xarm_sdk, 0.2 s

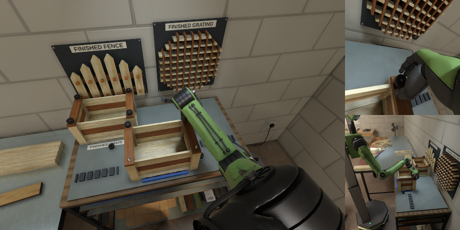R 529 -417 1040, 3 3 -100, 50 -87 -1, 43, tips 15 18 124, 24 76 125, 7 75 125, -10 40 66. Base. Head -35 47. Camera 115 -46 1632, 56 -39 -73, -58 -82 0
arm.set_servo_cartesian([529.1, -416.5, 1040.4, -179.4, -2.1, 30.0])
arm.set_gripper_position(376)
arm.move_thumb(15.0, 18.0, 124.0)
arm.move_index(23.7, 75.7, 125.3)
arm.move_middle(6.5, 75.3, 125.3)
arm.move_ring(-10.2, 40.4, 66.2)
base.move(0.0, 0.0, 0.0)
head.move(-35.2, 46.9)

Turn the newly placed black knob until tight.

arm.set_servo_cartesian([529.4, -415.9, 1040.2, -179.9, 1.9, 37.5])
arm.move_thumb(15.0, 18.2, 124.0)
arm.move_index(23.4, 75.4, 125.3)
arm.move_middle(6.6, 75.1, 125.1)
arm.move_ring(-10.2, 40.4, 66.3)
base.move(0.1, 0.0, 0.0)
